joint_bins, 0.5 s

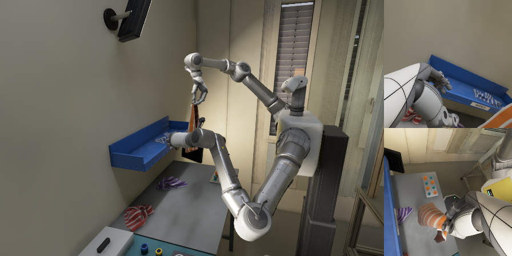R joints 134 33 -112 54 -37 106 -1, 604 8 633, 36 31 -88, -67 -57 -47, 0, tips 19 54 132, 25 68 135, 7 58 137, -11 57 132. L joints 23 60 1 135 63 -60 92, 594 252 483, 25 -85 -46, -96 -27 -4, 54, tips 13 -16 134, 25 -85 136, 7 -86 135, -11 -87 131. Torso joints 852. Base. Camera 216 1178 831, 31 -91 -28, -95 -32 -1

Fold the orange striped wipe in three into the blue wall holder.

128 129 128 129 128 127 128 0 128 128 128 128 128 128 128 128 128 128 128 128 128 128 128 128 128 128 128 131 128 128 128 128 128 128 128 128 128 128 128 128 128 128 128 128
